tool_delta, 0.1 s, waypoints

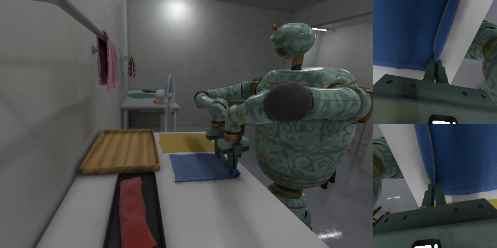R 171 360 854, 10 100 1, -97 10 -22, 6. L 203 359 708, 10 99 3, 97 -10 23, 6. Base. Camera 386, 1 26 97, 100 -6 0

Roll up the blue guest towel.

R500505491521500500501 L500496491478500500501 B500500500
